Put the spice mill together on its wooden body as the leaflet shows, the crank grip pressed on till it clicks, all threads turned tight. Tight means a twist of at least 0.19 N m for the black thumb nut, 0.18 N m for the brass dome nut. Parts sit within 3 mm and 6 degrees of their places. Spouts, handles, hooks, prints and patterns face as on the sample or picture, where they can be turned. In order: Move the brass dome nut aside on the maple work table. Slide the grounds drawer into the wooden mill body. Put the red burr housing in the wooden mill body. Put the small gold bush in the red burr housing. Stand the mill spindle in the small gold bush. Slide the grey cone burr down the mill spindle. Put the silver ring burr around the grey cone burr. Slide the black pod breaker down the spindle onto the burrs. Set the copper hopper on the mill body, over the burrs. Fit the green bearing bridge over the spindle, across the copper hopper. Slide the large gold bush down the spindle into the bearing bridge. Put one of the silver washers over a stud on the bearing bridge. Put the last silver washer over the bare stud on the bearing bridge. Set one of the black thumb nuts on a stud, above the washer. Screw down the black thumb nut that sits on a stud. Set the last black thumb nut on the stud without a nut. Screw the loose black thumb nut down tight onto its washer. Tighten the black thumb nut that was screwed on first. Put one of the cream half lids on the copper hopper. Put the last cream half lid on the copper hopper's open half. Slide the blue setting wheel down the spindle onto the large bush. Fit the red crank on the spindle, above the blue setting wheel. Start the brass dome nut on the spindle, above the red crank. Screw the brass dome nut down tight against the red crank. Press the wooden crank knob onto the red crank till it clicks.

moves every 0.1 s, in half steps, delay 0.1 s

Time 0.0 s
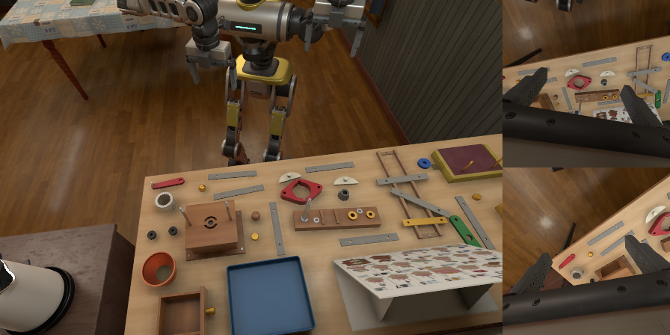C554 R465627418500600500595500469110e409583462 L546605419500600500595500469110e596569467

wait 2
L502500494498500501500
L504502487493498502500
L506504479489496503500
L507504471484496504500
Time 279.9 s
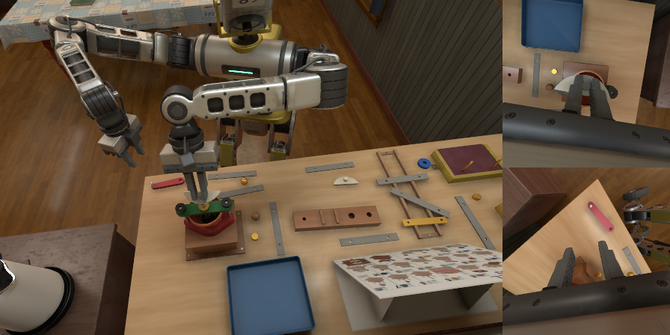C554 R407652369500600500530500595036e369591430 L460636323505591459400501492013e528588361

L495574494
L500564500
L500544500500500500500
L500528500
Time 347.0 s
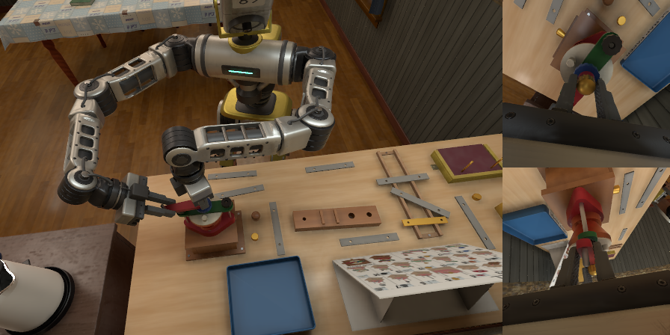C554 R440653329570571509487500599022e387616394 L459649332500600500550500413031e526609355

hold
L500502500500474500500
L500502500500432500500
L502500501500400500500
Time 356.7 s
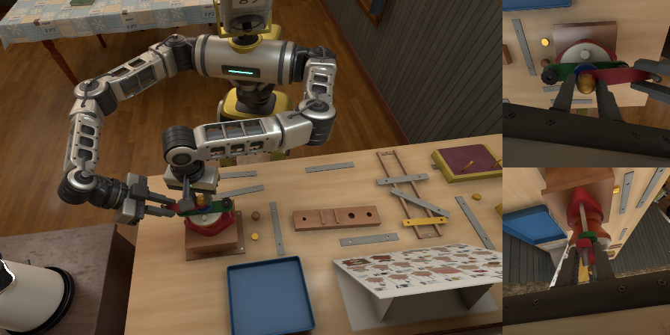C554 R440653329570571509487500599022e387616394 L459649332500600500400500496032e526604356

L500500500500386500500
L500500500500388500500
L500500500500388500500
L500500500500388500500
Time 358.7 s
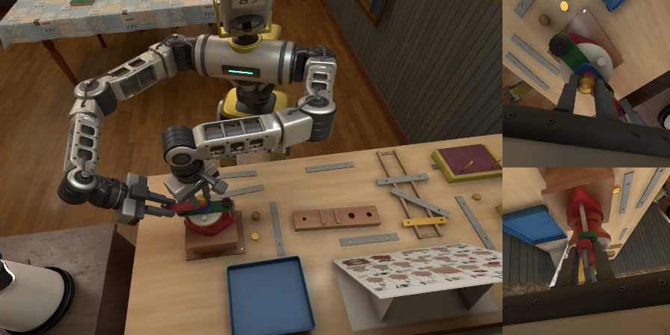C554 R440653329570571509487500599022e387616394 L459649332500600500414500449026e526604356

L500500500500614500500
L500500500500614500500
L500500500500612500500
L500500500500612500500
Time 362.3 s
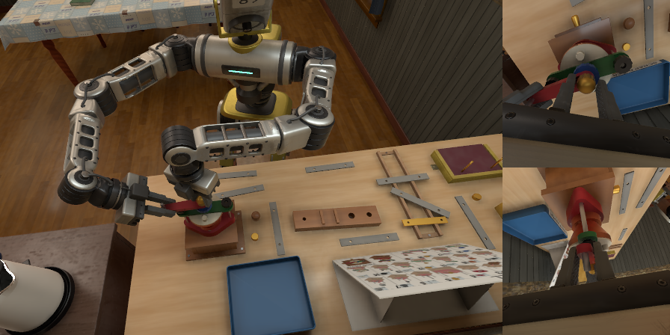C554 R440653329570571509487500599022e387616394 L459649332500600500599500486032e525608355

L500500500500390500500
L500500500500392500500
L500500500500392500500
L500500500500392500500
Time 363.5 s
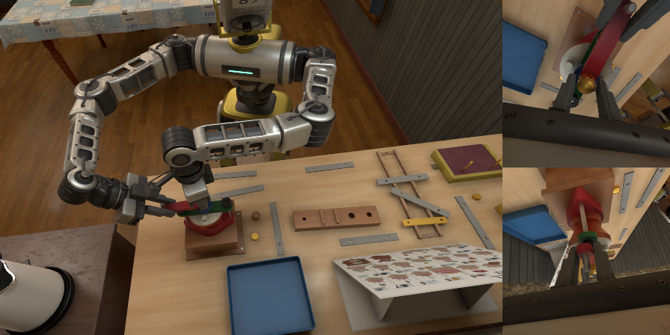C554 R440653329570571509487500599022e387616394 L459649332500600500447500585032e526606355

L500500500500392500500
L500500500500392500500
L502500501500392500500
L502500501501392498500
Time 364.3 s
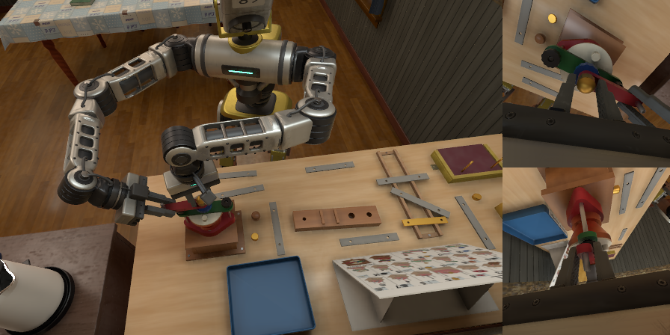C554 R440653329570571509487500599022e387616394 L459649332500600500416500446032e526604355

L500500500500416500500
L500500500500458500500
hold
hold
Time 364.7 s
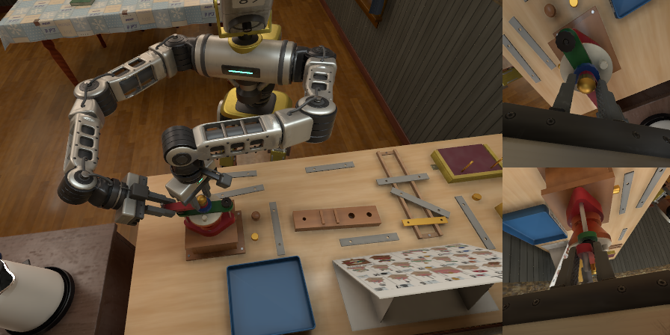C554 R440653329570571509487500599022e387616394 L459649332500600500442500418032e526604356

L500500500500500500469
hold
hold
hold
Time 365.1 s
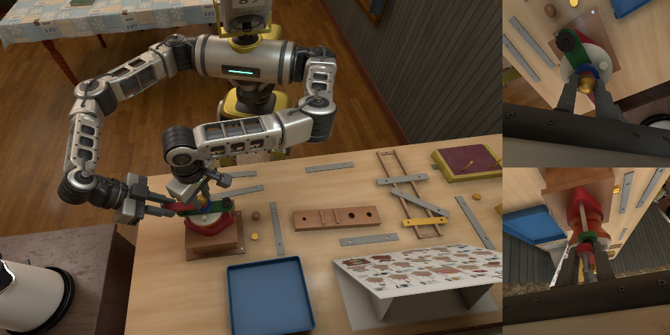C554 R440653329570571509487500599022e387616394 L459649332500600500443500418025e526604356

L500500500500524500500
L500500500500566500500
L500500500500596500500
L500500500500606500500
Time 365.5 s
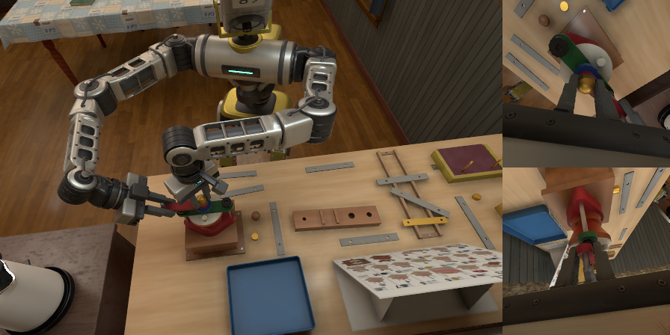C554 R440653329570571509487500599022e387616394 L459649332500600500415500447025e526604355

L499500502500608500500
L499500502500608500500
L499500502500610500500
L499500502500612500500
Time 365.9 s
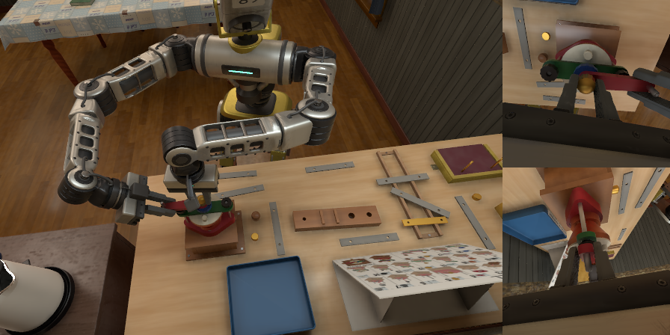C554 R440653329570571510486500599023e387616394 L459649332500600500402500522027e526606355

L500500500500612500500
L500500500500612500500
R501500498 L500500500500612500500
L500500500500612500500
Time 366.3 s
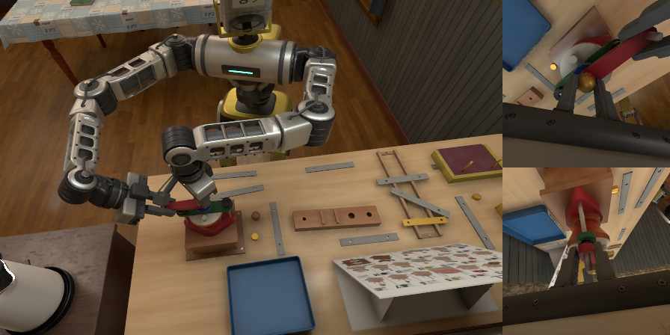C554 R440653330570571510486500599023e387616394 L459649332500600500447500585027e526607355

L498500499500612500500
L498500499500612500500
L499500502500612500500
L499500502500612500500
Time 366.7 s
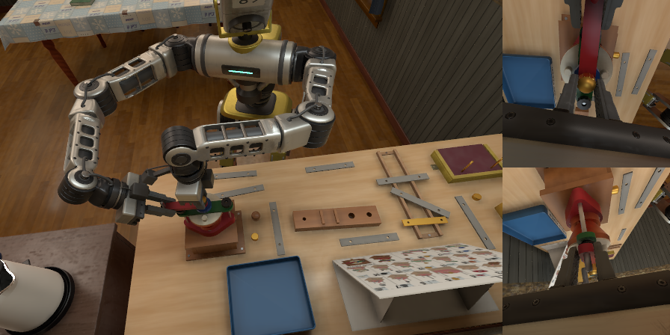C554 R440653329570571510486500599023e387616394 L459649332500600500523500597027e526607355

L499500502502614501500
L499500502502612501500
L500500500500610500500
L502500501500612500500
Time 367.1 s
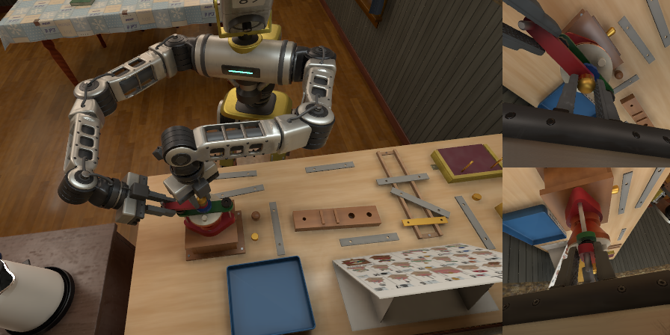C554 R440653329570571510486500599023e387616394 L459649332500600500585500552027e526608355

L502500501500612500500
L502502501500612500500
L500502500500612500500
L500502500500612500500
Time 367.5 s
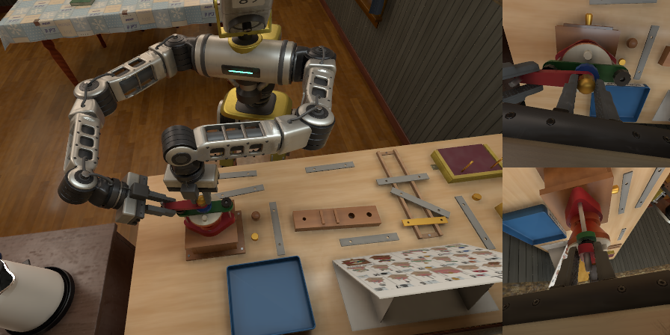C554 R440653330570571510486500599023e387616394 L459649332500600500597500476027e526609355

L501502498500612500500
L498500499500612500500
L498500499500588500500
L498500499500546500500
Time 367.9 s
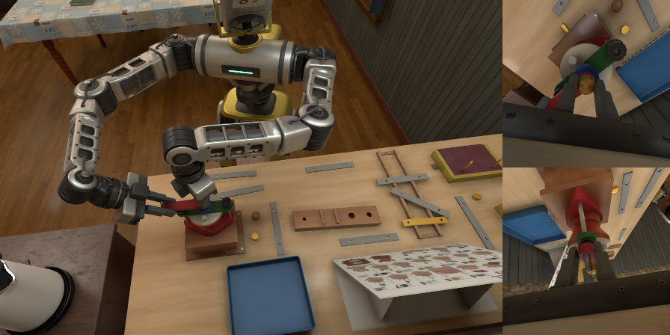C554 R440653329570571510486500599023e387616394 L459649332500600500556500417026e526609355

hold
hold
L499500502500504500510
L499500502500504500506
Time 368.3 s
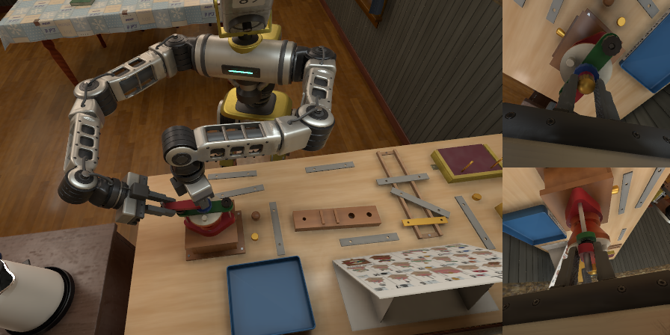C554 R440653329570571509487500599022e387616394 L459649332500600500551500414034e526609355

hold
L501500498
L501500498500494500500
L500500500500454500500
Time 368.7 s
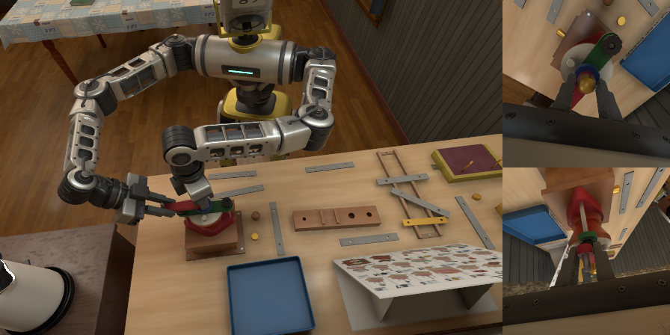C554 R440653329570571509487500599022e387616394 L459649332500600500551500414032e525609355

L500500500500412500500
L500500500500392500500
L500500500500390500500
L500500500500388500500
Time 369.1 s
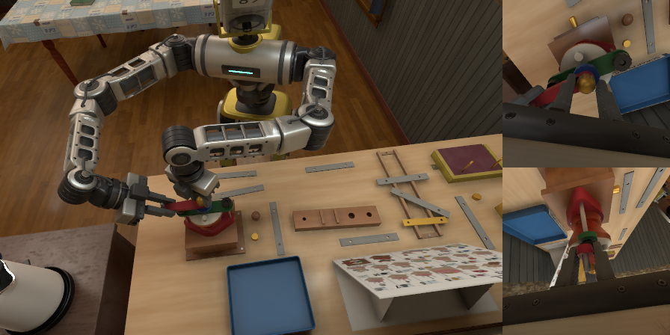C554 R440653329570571509487500599022e387616394 L459649332500600500595500469032e525609355

L500500500500388500500
L500500500500388500500
L500500500500396500500
L500500500500434500500
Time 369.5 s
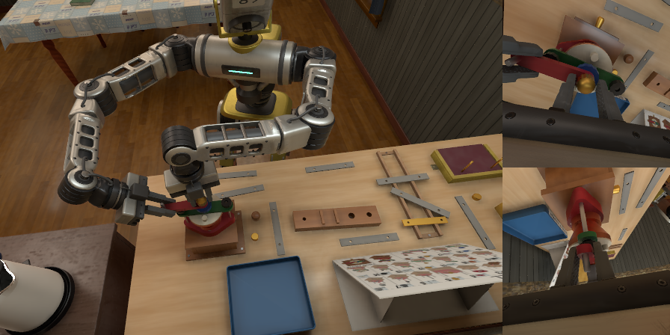C554 R440653329570571509487500599022e387616394 L459649332500600500589500546032e525608355

L500500500500474500500
hold
L500500500500500500469
hold
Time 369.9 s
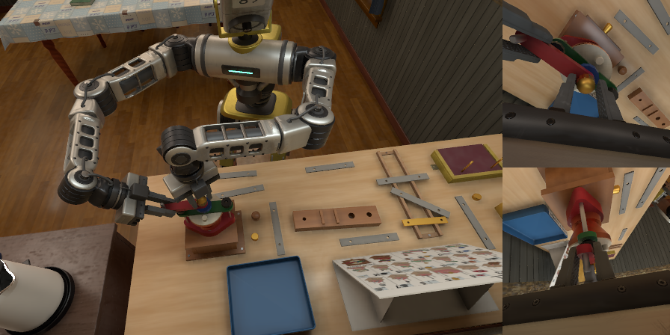C554 R440653329570571509487500599022e387616394 L459649332500600500583500556030e526608355

hold
hold
L500500500500508500500
L500500500500546500500
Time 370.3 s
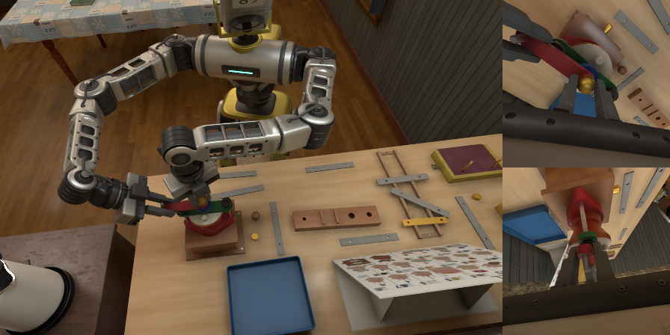C554 R440653329570571509486500599022e387616394 L459649332500600500586500551026e525608355

L500500500500588500500
L500500500500610500500
L500500500500614500500
L500500500500614500500
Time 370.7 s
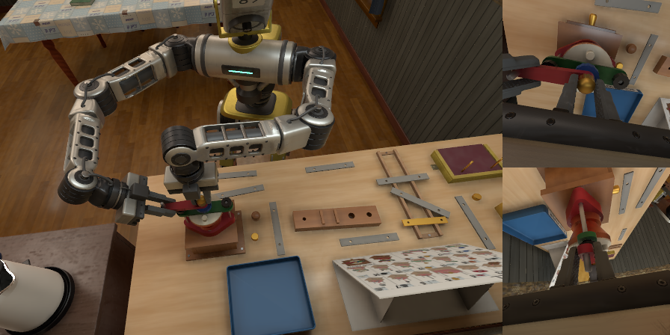C554 R440653329570571510486500599023e387616394 L459649332500600500599500486026e525609355

L500500500500614500500
L500500500502616501500
L500500500502608501500
L499500502500570500500
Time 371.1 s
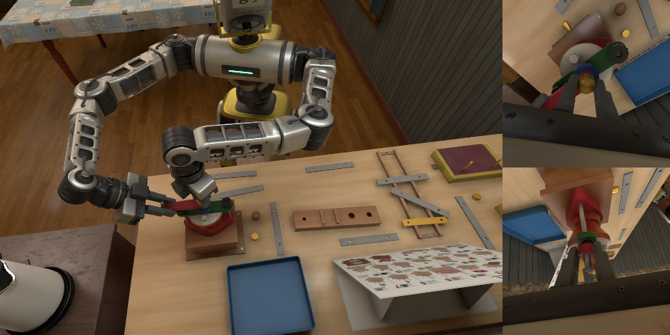C554 R440653329570571510486500599023e387616394 L459649332500600500559500419026e525609355

L499500502500530500500
hold
hold
R501500496500500500516 L499500502500502500510
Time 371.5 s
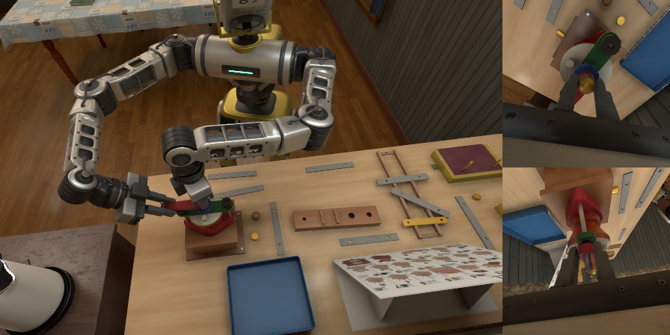C554 R440653329570571510486500599023e387616394 L459649332500600500549500413026e525609355

hold
hold
hold
R499496502 L501496498
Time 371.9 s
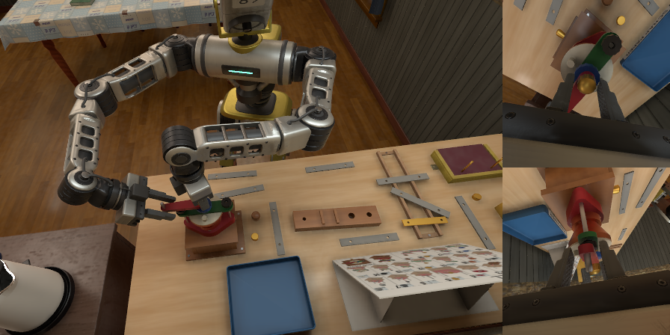C554 R440653329570571510486500599039e387616394 L459649332500600500549500413036e525609355

R500476500 L501474498
R497450503 L504454501499500502500
R491432516498500506500 L526454510493498508500
R482430534498500514500e479444529 L553472518489494517500
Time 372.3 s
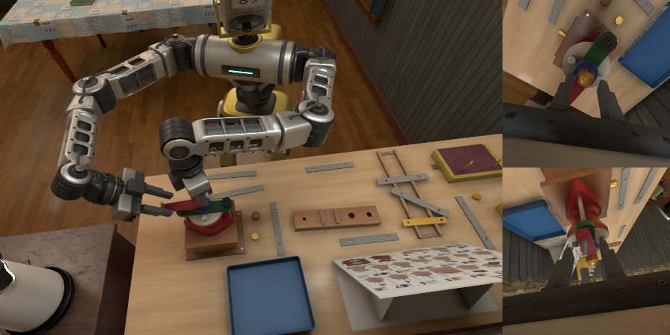C554 R439644330569572509486500599039e386611395 L461642333498600498549500413036e528606355

R470456558497500524500e461448549 L572502523485492523500
R459490575495500532500 L579532528484490525510
R451510581496500536500 L579550530484490525500
R453512582496500536500 L575556528484492525500
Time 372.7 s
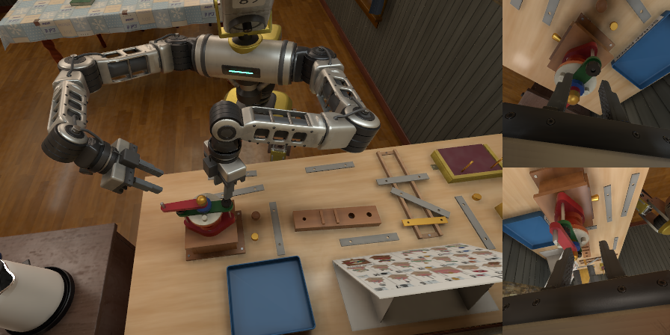C554 R431639345552585507487500599039e377602408 L477646338481597485555498417046e556613354

R455514583496500536500 L569564527487494523500
R453514582496500534500 L558576523490494520500
R451512581496500534500 L541588516492496514500
R451512581497498537500 L526596512495498509500
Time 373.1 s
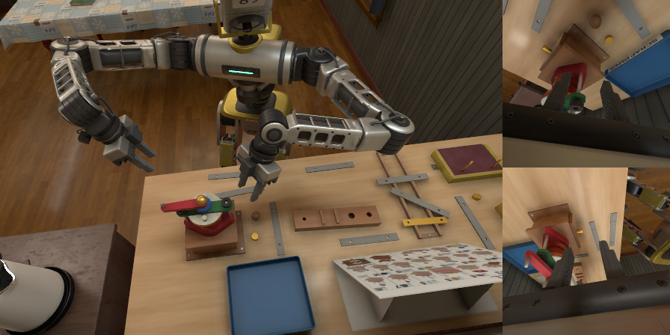C554 R421642362528596503487501599039e369599422 L489662342467591476559500419046e578624361

R451512581497498537500 L513598506
R454514578496500534500 L506596502
R462526564496500526500 L502582501
R474536546499500518500 L500564500e501522504
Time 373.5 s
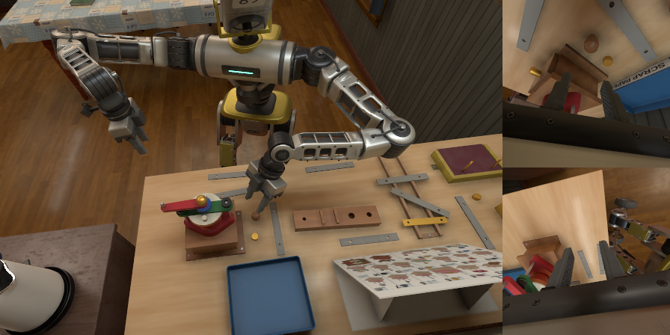C554 R411647379503600499487501599039e364601434 L491683343466591475559500419046e581634365

R487536523501500511500 L498544499
R495530509 L500528500
R499518502
R500506500
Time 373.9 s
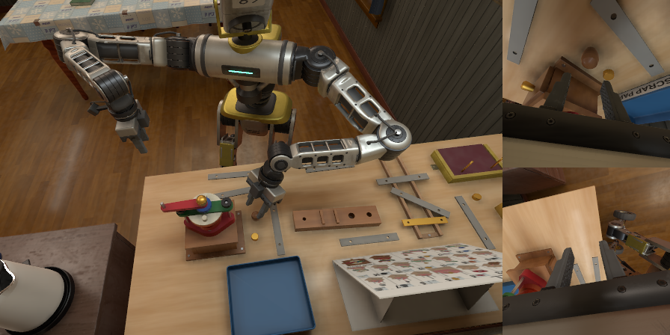C554 R410652381500600500487500599039e363603436 L491689343466591475559500419046e581636365

L500500500
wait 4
L498502499
hold
L500500500
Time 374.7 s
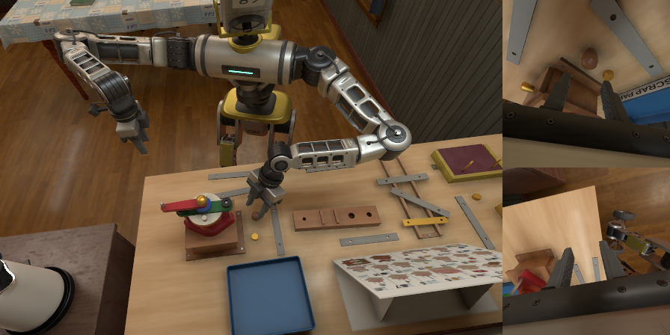C554 R410652381500600500487500599039e363603436 L491689343466591475559500419046e581636365

hold
hold
L500522500
L500544500
L500552500
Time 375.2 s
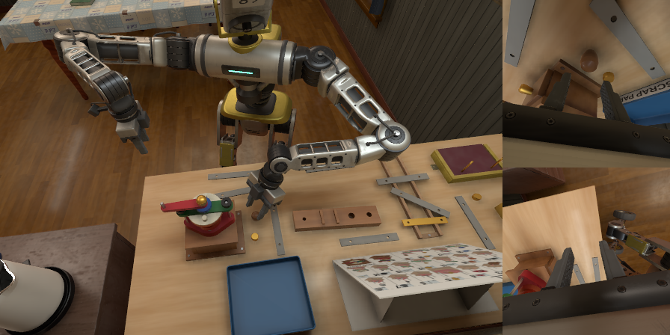C554 R410652381500600500487500599039e363603436 L491693343466591475559500419046e581638365

L501546498
L500534500
L502524501
L500510500
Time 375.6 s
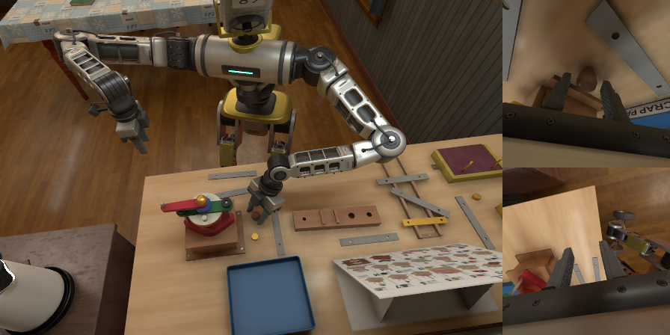C554 R410652381500600500487500599039e363603436 L491701343466591475559500419046e580641366

hold
hold
L500500500500500500460
L500500500500500500460
L500500500500500500463
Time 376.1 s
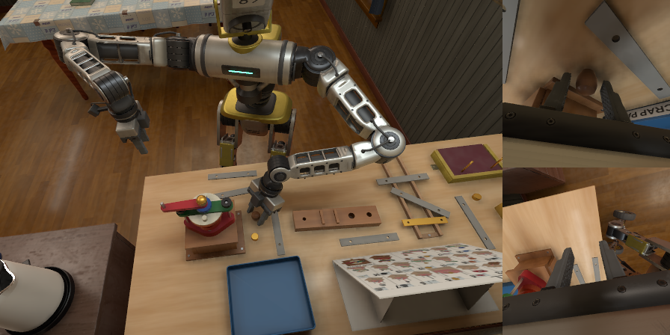C554 R410652381500600500487500599039e363603436 L491701343466591475559500419029e580642366

hold
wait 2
L500472500
L500440500
L500410500
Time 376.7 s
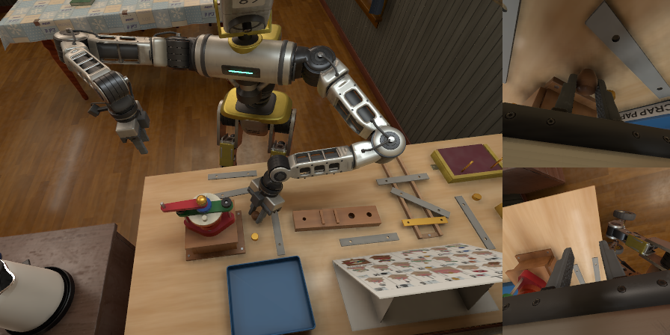C554 R410652381500600500487500599039e363603436 L491697343466591475559500419028e581639366

L500396500
L496388499
L492388498
L485390495500498500500
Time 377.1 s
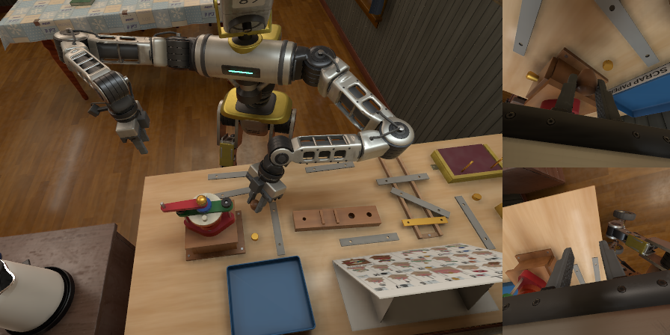C554 R410652381500600500487500599039e363603436 L490675343466591475559500419028e580629363

L477390493
L465394490500496500500
L451400488500496500500e443444473
L436410483500496500500e427444472
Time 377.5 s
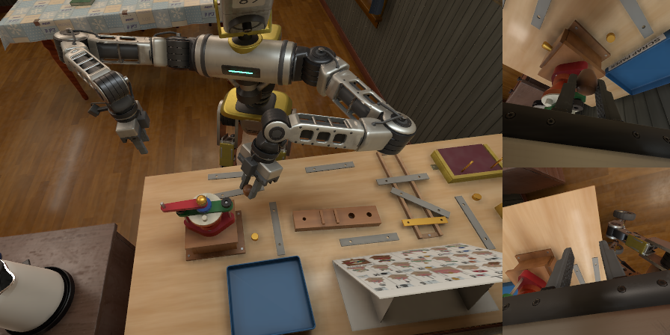C554 R410652381500600500487500599039e363603436 L485652341466591474561500421028e571618358

L425420480500494500500
L413438476500492500500
L404452474500492500500
L398464472498492499500
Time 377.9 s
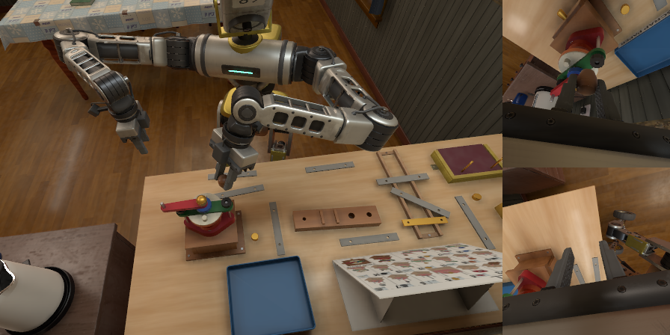C554 R410652381500600500487500599039e363603436 L468637337468591474565500424028e551608353

L394472471498492501500
L394476471498492501500
L396480471499492502500
L413502476499492502500
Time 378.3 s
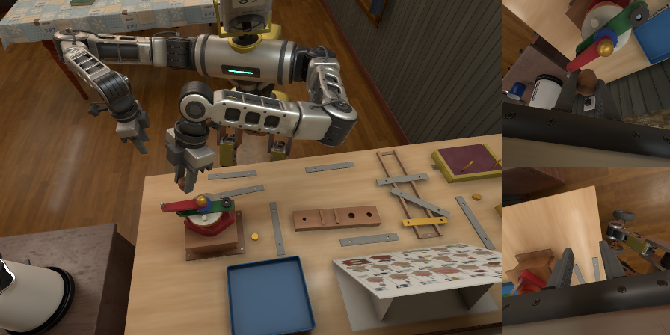C554 R410652381500600500487500599039e363603436 L446630331470591472569500428028e527603356

L435526481498494501500
L466538488
L489538495
L500530500
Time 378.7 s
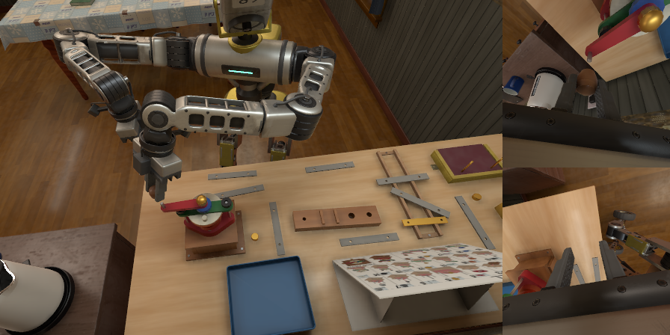C554 R410652381500600500487500599039e363603436 L434635328471591470571500430028e519605357

L500520500
L500510500
hold
hold
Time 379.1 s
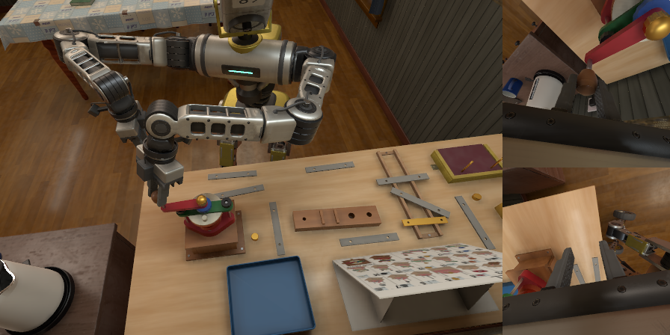C554 R410652381500600500487500599039e363603436 L434639328471591470571500430028e519606357

hold
L500504494500498500500
L501508490499496502500
L500510492
L499510498
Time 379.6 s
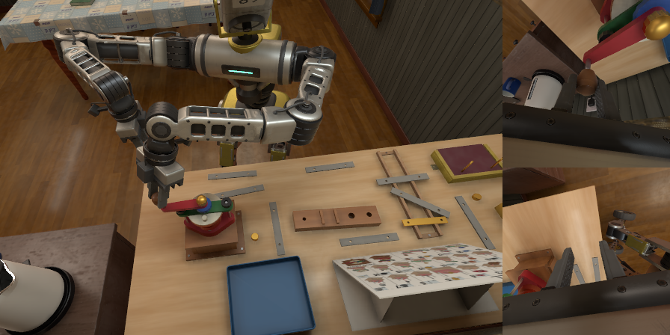C554 R410652381500600500487500599039e363603436 L434640327470590469572500431028e519607357

L500512500
L500512500
hold
hold
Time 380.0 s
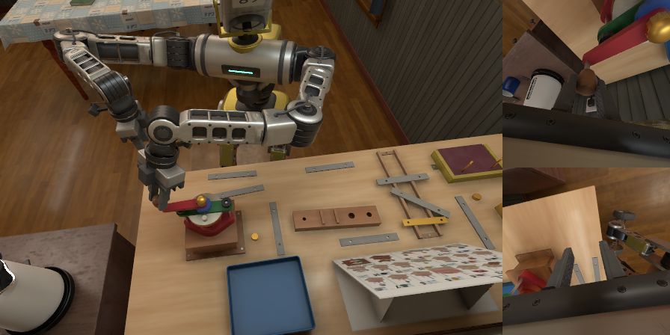C554 R410652381500600500487500599039e363603436 L434641327470590469572501431028e520608357

L500502500
L502494501
L500488500501500498500
L500484500
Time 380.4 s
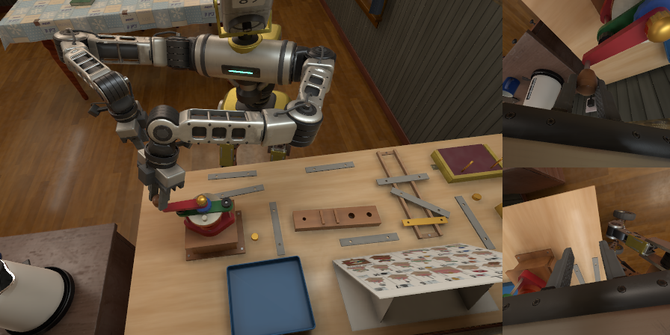C554 R410652381500600500487500599039e363603436 L434640327471591469573500431028e519607357

L500490500
L500496500
hold
hold
L499504504500504500500
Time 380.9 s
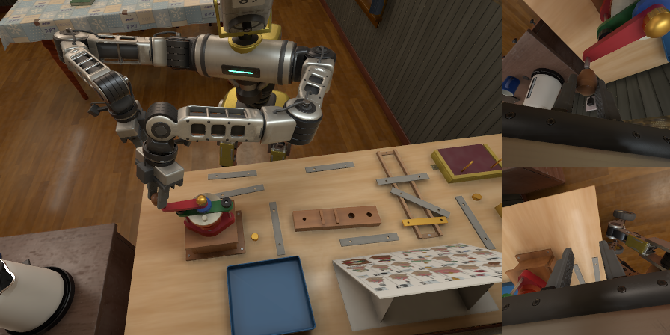C554 R410652381500600500487500599039e363603436 L434639327471591469573500431028e519606357

L498506508500506500500
L498508506500506500500
L499510502
L501514498500500500500
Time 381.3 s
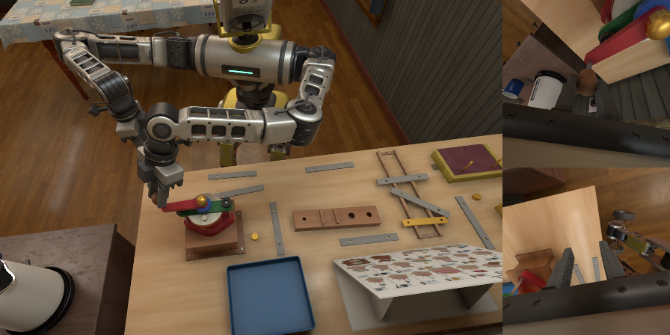C554 R410652381500600500487500599039e363603436 L434641328470591470570500428028e519607357

L501514498
L502508501
hold
L500500500
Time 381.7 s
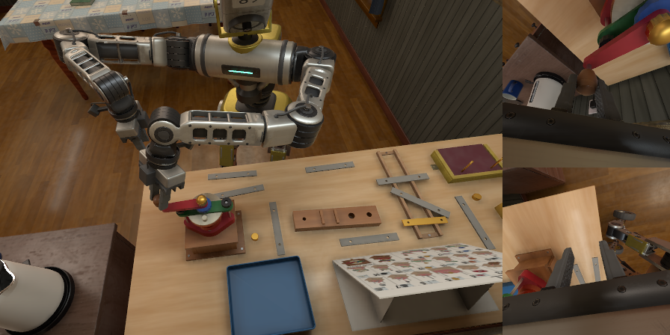C554 R410652381500600500487500599039e363603436 L434643328470591470570500429028e520608356

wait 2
L499506502
L499514504
L501516504
L501516502
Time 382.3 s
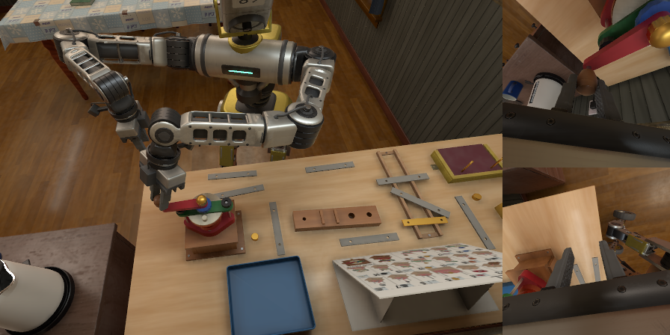C554 R410652381500600500487500599039e363603436 L434644328470591470570500429028e520609356

L499516502
L500516500
L500516500
L502520501
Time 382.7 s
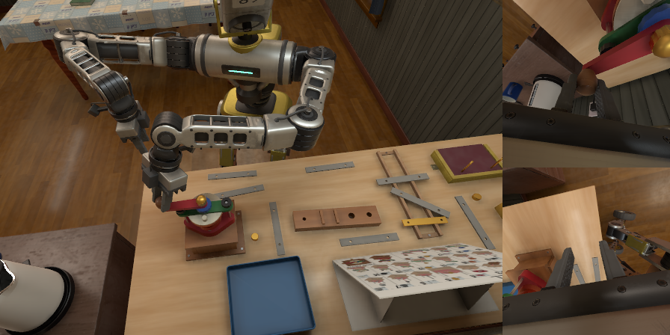C554 R410652381500600500487500599039e363603436 L434646328469590470570500429028e521611356

L502526501
L502530499
hold
hold
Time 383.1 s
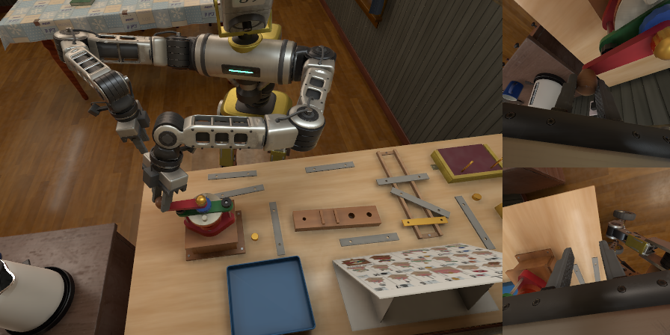C554 R410652382500600500487500599039e363603436 L433647328468589469570500429028e521611356

L502516499
L504502499
L502498499
L502494499
